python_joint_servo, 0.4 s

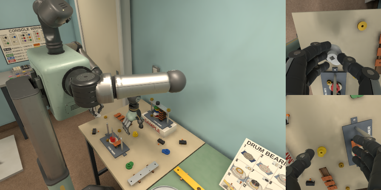R joints 91 29 -118 123 -66 -12 12, 362 -121 165, -3 1 -100, -98 18 3, 73, tips 0 -47 145, 23 45 146, 0 44 147, -23 45 146. L joints 79 51 -119 134 -67 -29 -19, 280 230 125, -4 2 -100, 99 -13 -4, 18, tips 0 16 144, 23 -13 146, 0 -19 147, -23 -14 146. Torso joints 938. Base. Camera -138 -809 939, 54 65 -53, 77 -64 0
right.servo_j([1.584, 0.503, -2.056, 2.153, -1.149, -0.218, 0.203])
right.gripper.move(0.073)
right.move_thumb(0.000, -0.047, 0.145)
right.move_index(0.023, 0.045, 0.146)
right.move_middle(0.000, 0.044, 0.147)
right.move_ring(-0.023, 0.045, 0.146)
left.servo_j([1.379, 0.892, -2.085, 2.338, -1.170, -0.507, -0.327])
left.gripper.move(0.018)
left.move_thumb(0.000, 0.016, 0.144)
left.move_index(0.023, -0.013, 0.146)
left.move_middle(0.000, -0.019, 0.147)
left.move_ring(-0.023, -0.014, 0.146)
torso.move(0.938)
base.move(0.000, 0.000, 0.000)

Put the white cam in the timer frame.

right.servo_j([1.558, 0.616, -2.085, 1.913, -1.075, -0.162, 0.049])
right.move_index(0.023, 0.046, 0.146)
right.move_middle(0.000, 0.045, 0.147)
right.move_ring(-0.023, 0.045, 0.147)
left.servo_j([1.463, 0.749, -2.104, 2.367, -1.213, -0.453, -0.440])
left.gripper.move(0.003)
left.move_thumb(0.000, 0.014, 0.143)
left.move_index(0.023, -0.012, 0.146)
left.move_middle(0.000, -0.016, 0.146)
left.move_ring(-0.023, -0.013, 0.146)
torso.move(0.939)
